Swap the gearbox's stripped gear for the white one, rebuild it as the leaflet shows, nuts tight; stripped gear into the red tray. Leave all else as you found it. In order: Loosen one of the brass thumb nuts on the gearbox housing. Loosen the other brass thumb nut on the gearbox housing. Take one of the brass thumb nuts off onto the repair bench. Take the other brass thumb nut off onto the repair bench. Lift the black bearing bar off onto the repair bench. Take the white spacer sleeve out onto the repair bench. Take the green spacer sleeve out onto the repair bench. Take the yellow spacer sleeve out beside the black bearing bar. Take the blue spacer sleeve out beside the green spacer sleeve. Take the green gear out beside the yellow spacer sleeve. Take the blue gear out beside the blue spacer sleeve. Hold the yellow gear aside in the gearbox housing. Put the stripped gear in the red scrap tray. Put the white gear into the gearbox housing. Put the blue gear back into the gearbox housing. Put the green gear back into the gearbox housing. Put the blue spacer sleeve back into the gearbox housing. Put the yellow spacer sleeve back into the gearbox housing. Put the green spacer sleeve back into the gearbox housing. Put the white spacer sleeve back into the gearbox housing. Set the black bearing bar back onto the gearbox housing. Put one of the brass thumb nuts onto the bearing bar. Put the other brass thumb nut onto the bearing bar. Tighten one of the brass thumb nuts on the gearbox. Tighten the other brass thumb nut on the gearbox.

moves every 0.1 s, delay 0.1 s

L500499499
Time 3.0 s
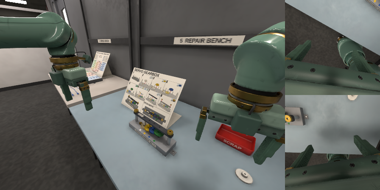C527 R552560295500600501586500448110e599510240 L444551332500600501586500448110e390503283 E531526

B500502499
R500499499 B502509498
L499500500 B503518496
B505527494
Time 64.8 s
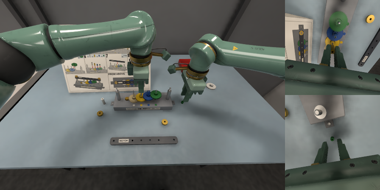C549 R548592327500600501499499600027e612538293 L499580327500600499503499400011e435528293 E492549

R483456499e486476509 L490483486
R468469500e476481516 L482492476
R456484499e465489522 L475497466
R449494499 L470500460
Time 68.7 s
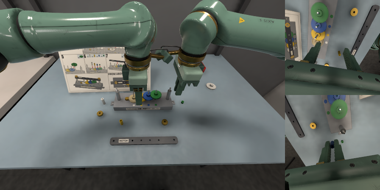C549 R534575318499600501499499600011e603529298 L497576314500600498503498400062e429521291 E492549

R533530488 L540505531
R520540493 L529519522
R509545496 L516532512
R502540499 L506531505
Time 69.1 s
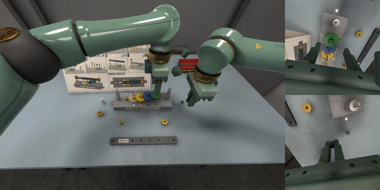C549 R548589314500600500499500600011e616535290 L513581326499600498503498400062e449527293 E492549

R500530499e501511499 L501522501
R500519499 L500511499
R500511499 L499504499
R500506499
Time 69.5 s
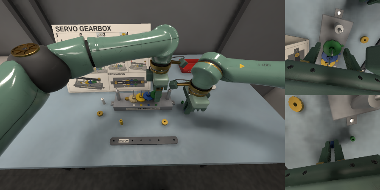C549 R548602314500600500499500600011e616541289 L514589327500600499503499400062e451533294 E492549

L500500500
hold
L500499499500500500460
L500500499500500500460
L500500500501500500460
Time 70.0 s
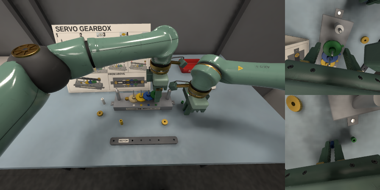C549 R548603314500600501499499600011e616542289 L514589327500600499503499400053e451534294 E492549

L500499499500500500490
R500500500500500500516 L500499499500500500490
L500500499500500500490
hold
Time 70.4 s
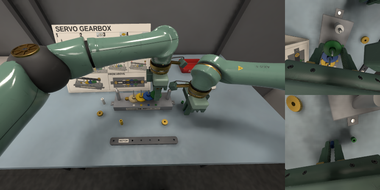C549 R548603314500600501499499600020e616542289 L514589327500600500503500400046e451534294 E492549

hold
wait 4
L500493499
R500497499 L500486499
R500487499 L500476499
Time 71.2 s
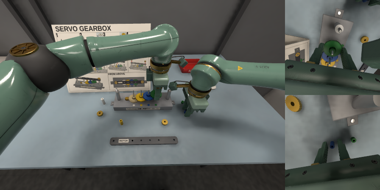C549 R548603314500600501499499600027e616542289 L514588327500600500503500400046e451533293 E492549

R500476499500500500535 L499471499
R499462500 L493476496
R497452501 L485484492
R487452504500500500500 L473491485
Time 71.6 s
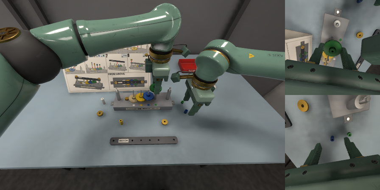C549 R548590314500600501499499600062e616538289 L512578326500600500503500400046e450527293 E492549

R474458507 L462496478
R460474511 L455499475
R452490515 L453500475
R448498516e452494528 L454500475
